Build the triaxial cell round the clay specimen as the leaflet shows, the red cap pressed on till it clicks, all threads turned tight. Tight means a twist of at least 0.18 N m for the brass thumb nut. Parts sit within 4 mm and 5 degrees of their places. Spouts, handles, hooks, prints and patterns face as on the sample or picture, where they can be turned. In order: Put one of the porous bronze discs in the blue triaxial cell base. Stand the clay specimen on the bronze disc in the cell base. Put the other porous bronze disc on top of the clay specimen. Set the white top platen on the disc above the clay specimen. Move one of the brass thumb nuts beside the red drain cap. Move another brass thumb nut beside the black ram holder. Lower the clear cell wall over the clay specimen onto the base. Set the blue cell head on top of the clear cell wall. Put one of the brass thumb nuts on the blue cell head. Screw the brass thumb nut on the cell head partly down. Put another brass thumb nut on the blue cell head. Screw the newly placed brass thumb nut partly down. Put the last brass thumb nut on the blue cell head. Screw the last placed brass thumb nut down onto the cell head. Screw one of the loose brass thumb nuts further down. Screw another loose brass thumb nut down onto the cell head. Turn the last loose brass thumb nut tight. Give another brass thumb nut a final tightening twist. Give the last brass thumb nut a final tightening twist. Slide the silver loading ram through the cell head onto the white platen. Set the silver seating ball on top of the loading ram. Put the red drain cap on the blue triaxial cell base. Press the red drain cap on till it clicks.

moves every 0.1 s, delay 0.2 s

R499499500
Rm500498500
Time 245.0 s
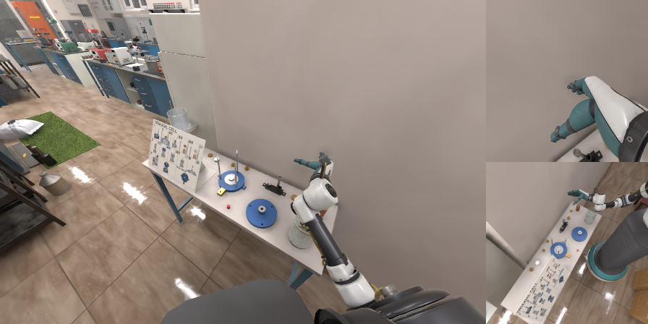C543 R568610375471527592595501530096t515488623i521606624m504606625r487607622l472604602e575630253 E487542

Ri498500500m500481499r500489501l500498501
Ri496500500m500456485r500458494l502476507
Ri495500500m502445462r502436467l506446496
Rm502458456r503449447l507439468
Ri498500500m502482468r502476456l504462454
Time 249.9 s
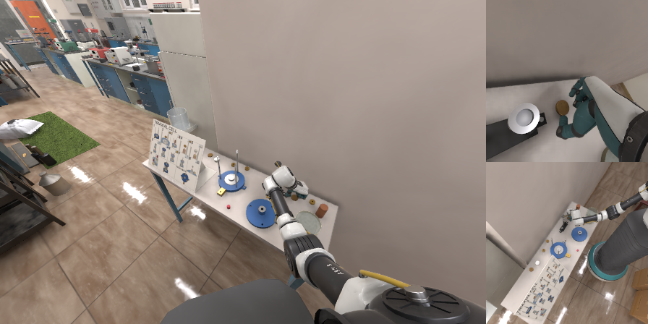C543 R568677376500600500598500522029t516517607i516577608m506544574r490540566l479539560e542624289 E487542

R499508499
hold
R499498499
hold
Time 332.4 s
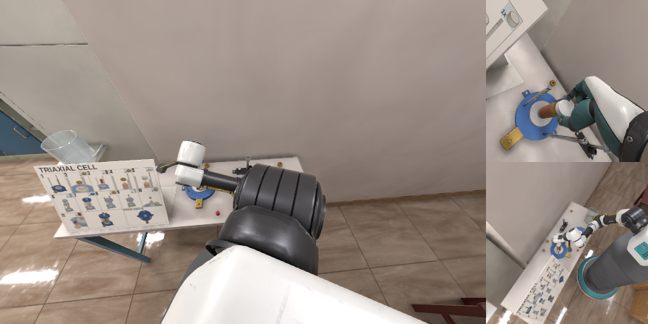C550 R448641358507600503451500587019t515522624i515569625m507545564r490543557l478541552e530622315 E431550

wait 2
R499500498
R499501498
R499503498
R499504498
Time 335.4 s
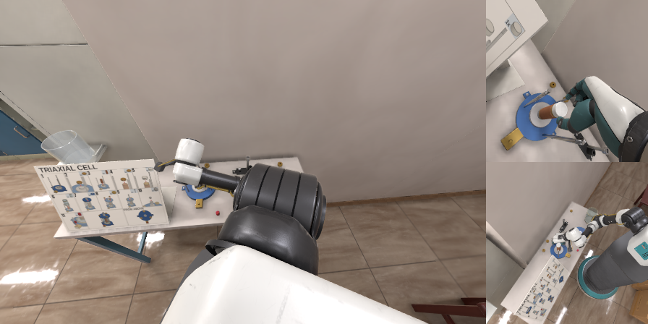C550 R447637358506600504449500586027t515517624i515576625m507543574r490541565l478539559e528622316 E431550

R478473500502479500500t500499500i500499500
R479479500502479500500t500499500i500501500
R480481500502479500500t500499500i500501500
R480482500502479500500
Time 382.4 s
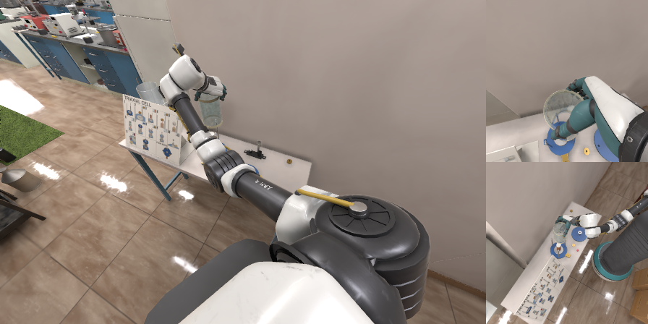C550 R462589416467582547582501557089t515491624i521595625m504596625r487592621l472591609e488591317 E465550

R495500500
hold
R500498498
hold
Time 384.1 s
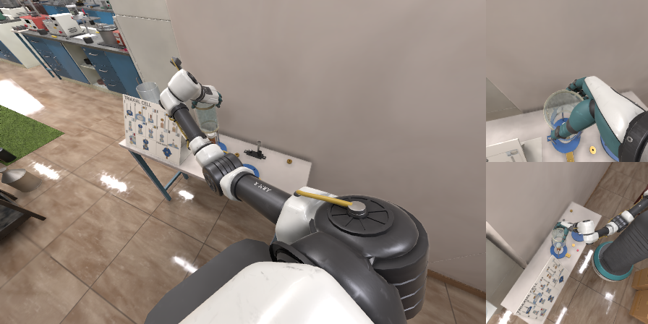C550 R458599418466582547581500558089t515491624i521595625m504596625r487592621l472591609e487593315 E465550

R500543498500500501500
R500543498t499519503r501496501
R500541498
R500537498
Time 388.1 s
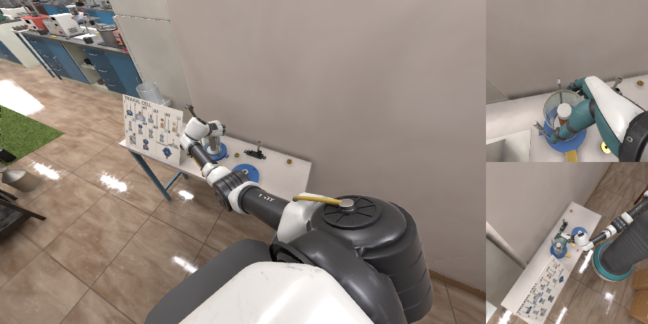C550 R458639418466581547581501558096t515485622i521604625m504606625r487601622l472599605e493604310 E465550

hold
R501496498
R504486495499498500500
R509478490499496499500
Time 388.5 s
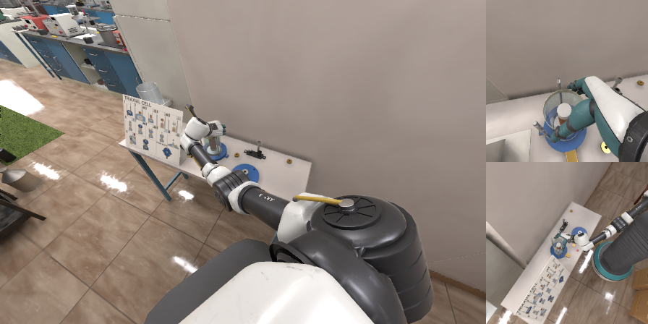C550 R458639418466581547581501558096t515487623i521606624m504607625r487607622l472602603e493604310 E465550

R517479482499492499500
R522487478499491498500
R517494483
R507496492500497499500
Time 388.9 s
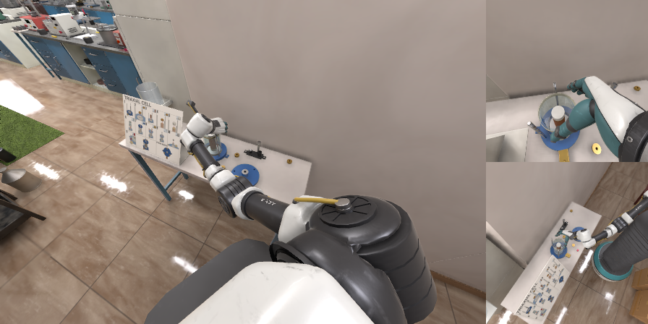C550 R462633413463582543577501564096t515488623i521606624m504607625r487607622l472602604e496609307 E465550

hold
hold
hold
hold
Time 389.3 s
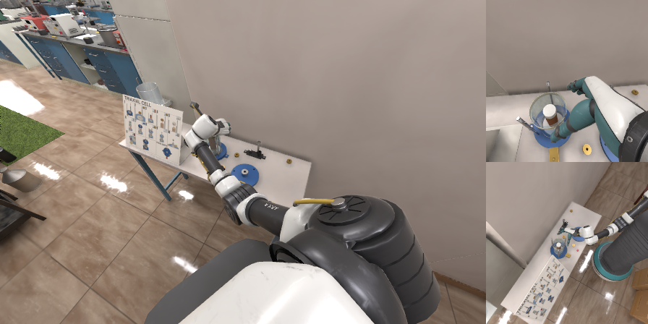C550 R465632410462583542574500567096t515488623i521606624m504607625r487607622l472602604e499614304 E465550

hold
Rr500497500
Ri501500500m501499500r500475500l500493503
Ri502500500m502500500r501444483l503465503
Rm502500500r502441458l507440482
Ri502500500r503461450l505449457
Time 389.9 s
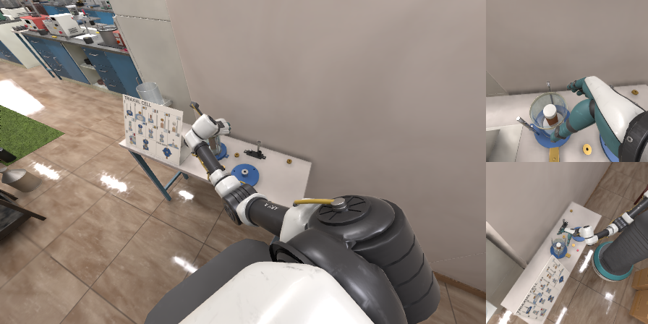C550 R465632410462583542574500567096t515488623i521606624m504607625r487600623l473600605e499614304 E465550

Rr501487465l503475457
Rr501498486l500497473
hold
R500495499t500506501i500490501m500493500r500501495l501500495
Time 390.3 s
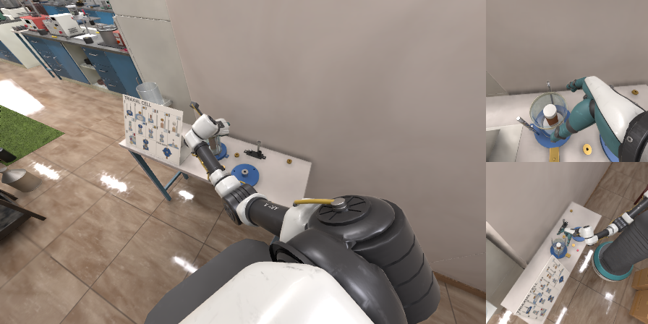C550 R465632410462583542574500567096t515488623i524606624m506607625r490540574l478538570e499614304 E465550

R502482497500499500500t500512501i500485501m500488500
R507469493500497500500t500513501i500486501m500488500
R520468481499492499500t500513500i500489500m500488500r500500499
R533479469499488498500t500512500i500488500m500488500
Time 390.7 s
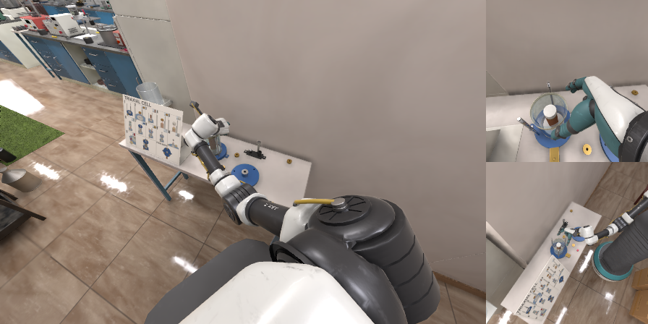C550 R465631410462583541574500567090t515494624i524596626m506600625r490540567l479539560e499614304 E465550

R542494461498484497500t500512500m500488500
R544503460498482497500t500506500i500496500m500495500
R544508459498482497500t500504500i500498500m500495500
R544509459498482497500i500498500m500499500
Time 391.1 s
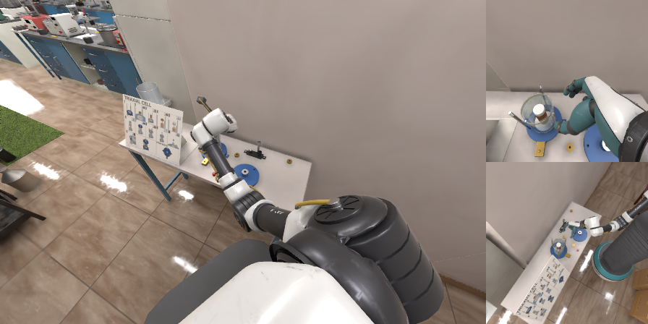C550 R476622401459584535564500577059t515509624i524581626m506585625r490540566l479539560e509621299 E465550

R543509459498482497500t500507499i500495499m500496499r500500498l500501498
R541513461498483497500t500502500i500498500m500498500r500500499l500501500
R534525466499485497500t500508499i500497499m500495499r500500498l500500499
R526538474499488498500t500498500i500502500m501500500r500500501l500500501
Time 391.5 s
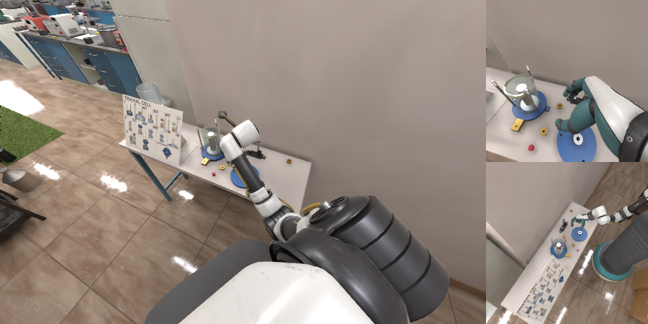C550 R492626385455587522544500590051t515514624i524578625m506581625r490540566l479539559e535629292 E465550

R514549485
R505553494t500496501i500503501
R499550498
R498544500
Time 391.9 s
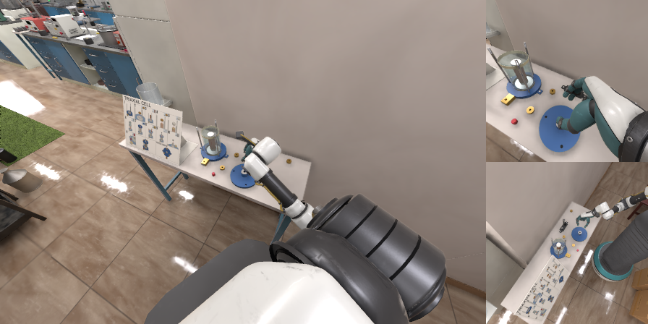C550 R503640375455588514529500596047t515516624i524578625m506579625r490540566l478539559e561627283 E465550

R499535500
R500526500
R500513499
R499504499
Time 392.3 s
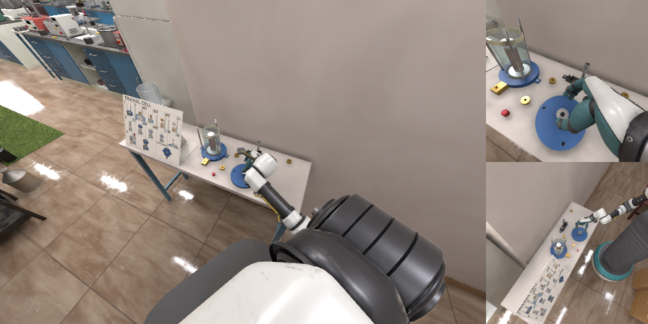C550 R503657375455588514529500596050t515514625i524579626m507579625r490540566l478539559e558630275 E465550

hold
hold
hold
hold
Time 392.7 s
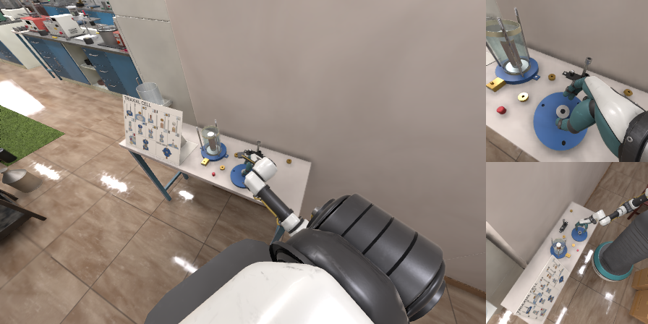C550 R503661374455588514529500596050t515514625i524579626m507579625r490540566l478539559e557630274 E465550

hold
R499499501
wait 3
R499508499500499499500
R499518499
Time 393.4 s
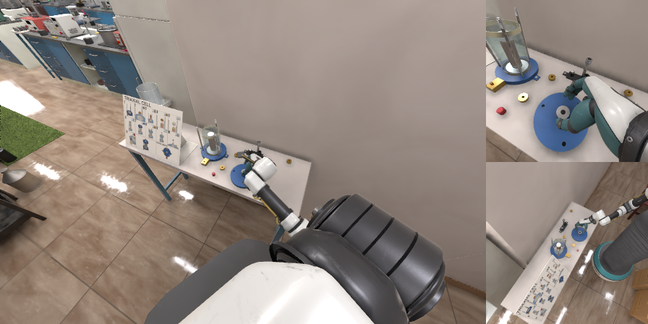C550 R503661375455588514529500596050t515514625i524579626m507579625r490540566l478539559e557630274 E465550

R499522499
R499518499
R499510499
hold
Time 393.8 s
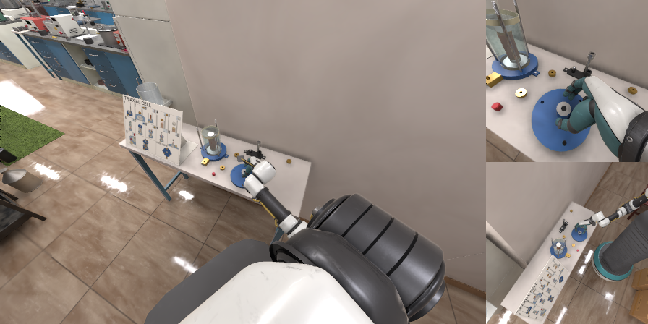C550 R503668375455588513528500596050t515514625i524579626m507579625r490540566l478539559e556631273 E465550

hold
R499499499t500506500i500495500m500495501
hold
Rt500506500i500494500m500495500
Rt500505500i500494500m500494500
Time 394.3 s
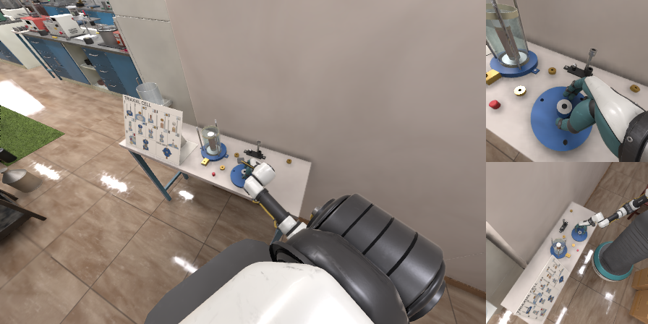C550 R503670375455588513528500596048t515515625i524579626m507579625r490540566l478539559e555631273 E465550

Rt500505500i500494500m500494500
Rt500504500i500494500m500494500
Rt500500499i500494500m500494500
Rt500499500i500494500m500494500
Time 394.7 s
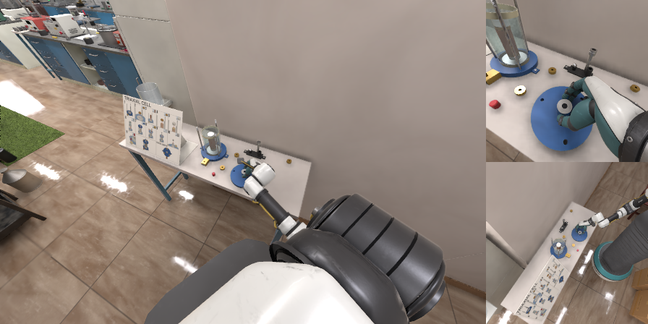C550 R503670375455588513528500596034t515522625i524571626m507571626r490540566l478539559e555631272 E465550

Rt500507499i499496499m499496499
Rt502523494i499492497m499493496r500500498l501500498
Rt503535488i498488495m499488494r500500497
Rt504537486i498484494m499485493l501500497
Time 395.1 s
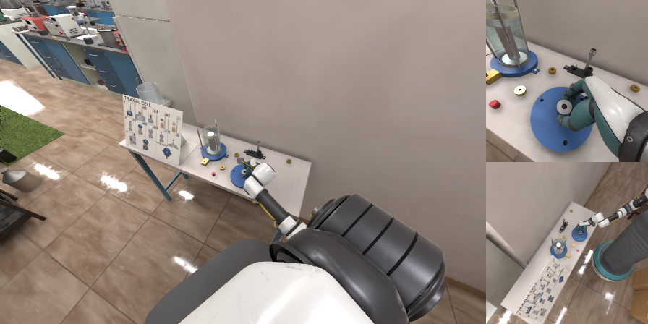C550 R503670375455588513528500596029t515522625i524565626m507566626r490540566l478539559e555631272 E465550

Ri497482494m500483493r500500497
Rt505535486r500500497l501500498
Rl500500498
Rr500500497l500500498
hold
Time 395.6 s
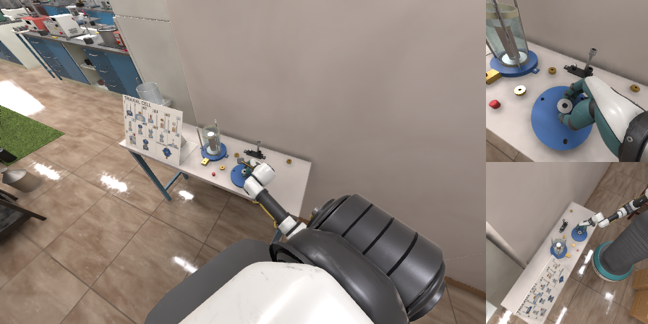C550 R503670375455588513528500596025t515526624i523566625m507566625r490540561l479539556e555631272 E465550

Rr500501497l500501498
R499490500
R499476500
R499459500t505538484i498480493m498481492r500501498l500501498
R500447499
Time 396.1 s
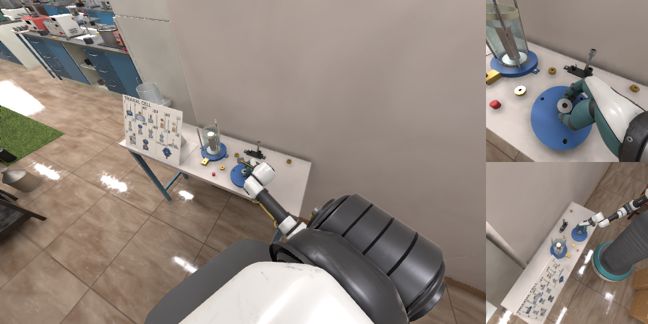C550 R503668375455588513528500596025t515526624i523566625m507566625r490541558l479540553e555631272 E465550

R500440499
R499438500r499502499
R499439500
R499439500
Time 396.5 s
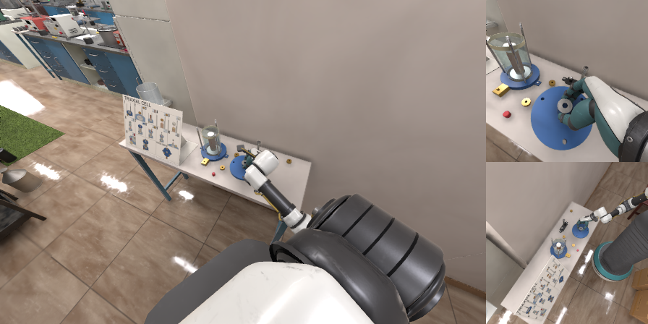C550 R503649374455588514529500596025t515527624i524566625m505566625r490542556l478541551e559629277 E465550

R497440501
R494441504500498500500
R485449512500495500500
R475463524500492500500
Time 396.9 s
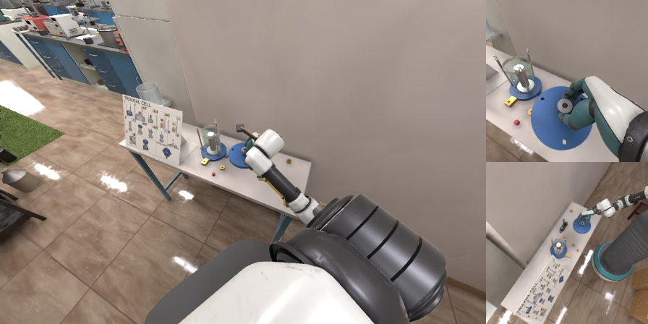C550 R503627375455588514528500596024t515527624i524566625m505566625r490543556l478541551e563625288 E465550

R464477534500489500500
R458489539500487500500
R456494540500486500500
R457496540500486500500
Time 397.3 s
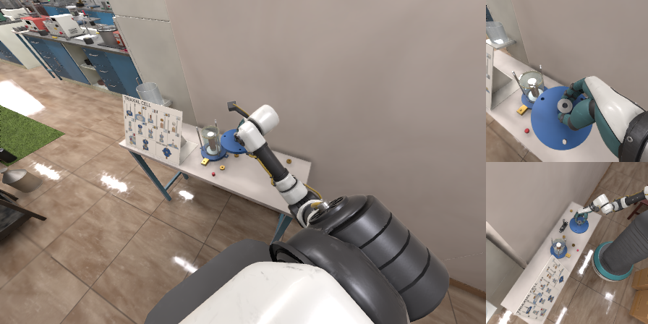C550 R493614384454588508517500598024t515527624i524566625m505566625r490543556l478541551e550622302 E465550

R458496540501486500500
R459496540501487500500
R458497540501487500500
R459497539501487500500
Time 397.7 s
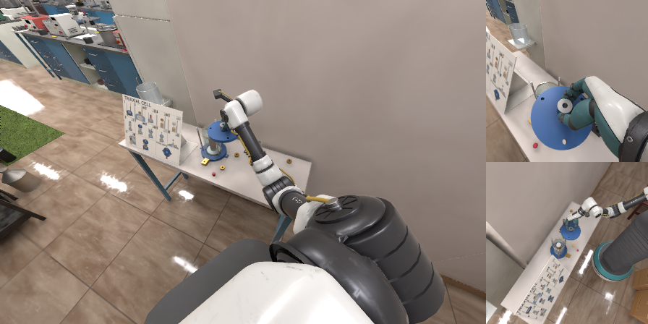C550 R477614399454589499499501600024t515527624i524566625m505566626r490543556l478541551e530616312 E465550

R463501534501489500500
R469506529501491500500
R478512520501493500500
R488517511
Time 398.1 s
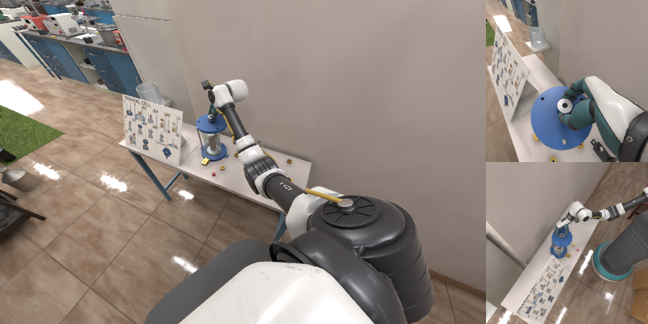C550 R462614413454589491482501598024t515527624i524566625m505566626r490543556l478541551e515603322 E465550

R496516503
hold
hold
R500498499
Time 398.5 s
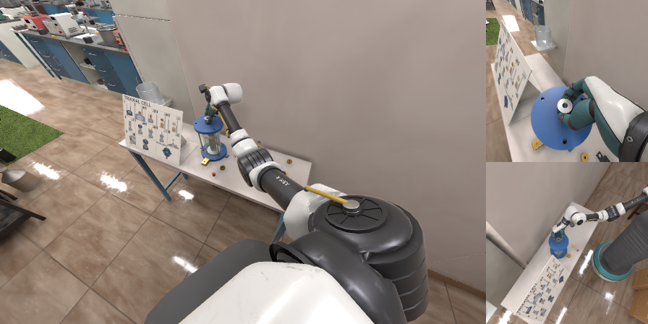C550 R458620418455589489477501597024t515527624i524566625m505566626r490543556l478541551e510597325 E465550

hold
hold
R500497498
hold
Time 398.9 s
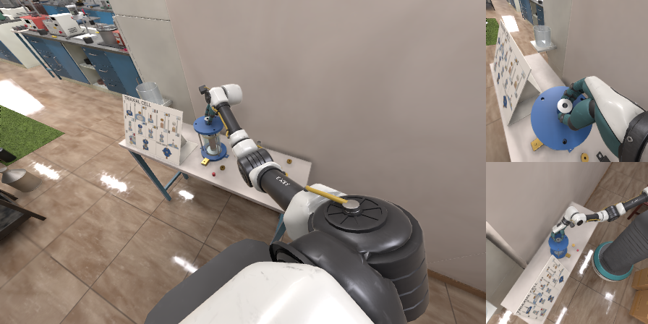C550 R458620418455589489478500597024t515527624i524566625m505566626r490543556l478541551e510598325 E465550

R500498497501499500500
R501499497502498500500
R501500497502498499500
R501501497t504537484i497479492m500481491
R500502498501499500500
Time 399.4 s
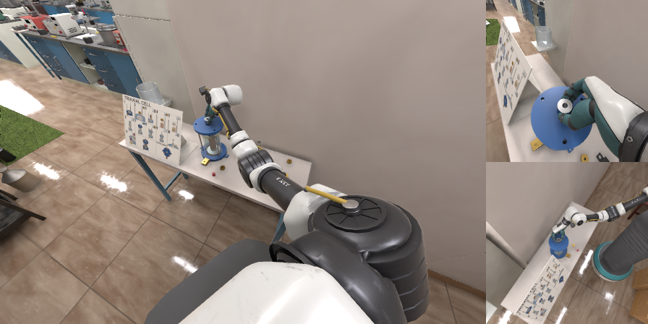C550 R458621418455589490476499597024t515527624i524566625m505566626r490543556l478541551e510598325 E465550

R500503498
R500503499
R500503498
R500504498
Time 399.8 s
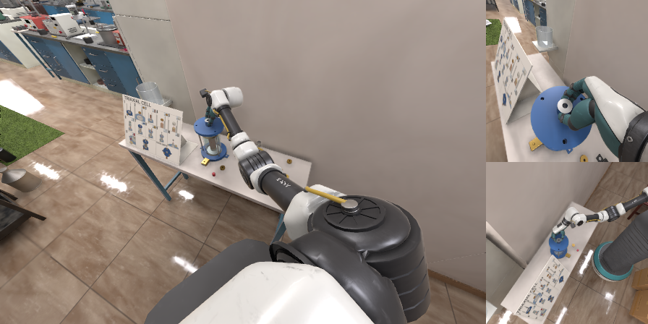C550 R458623418455589490475498597024t514526624i524566625m506566625r490543556l478541551e511599324 E465550

R500503498
R500503498
R499503498
R499503498
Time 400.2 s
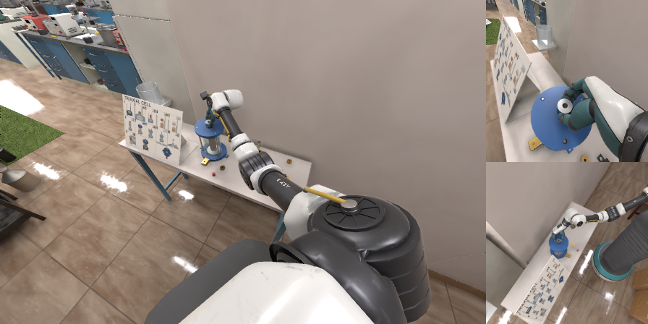C550 R458625418456589490475498597024t514527624i524566625m506566625r490543556l478541551e511600324 E465550

R500503498
R500503498
R500505498
R499505498
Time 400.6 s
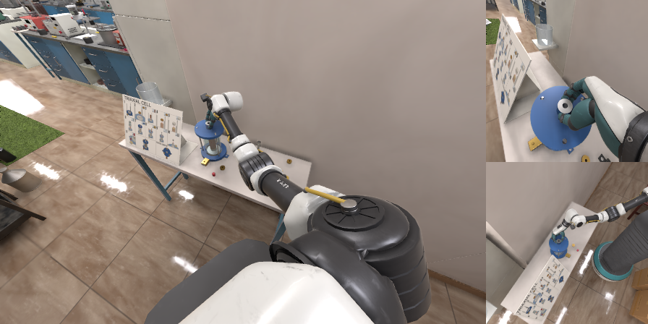C550 R458627418455589490475498597024t514526624i524566625m506566625r490543556l478541551e511600324 E465550

R499506498
R499502498
hold
hold
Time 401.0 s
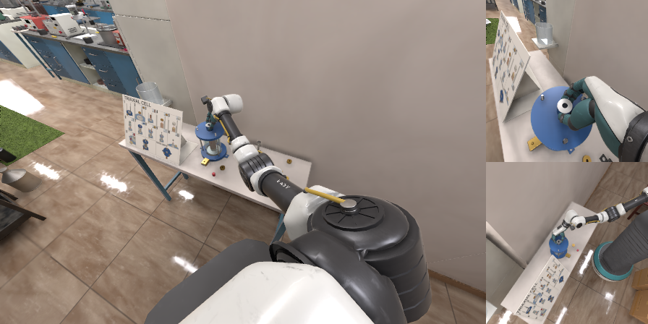C550 R458629418455589490475498597024t515526624i524566625m505566625r490543556l478541551e511601323 E465550

R500497499
hold
hold
hold
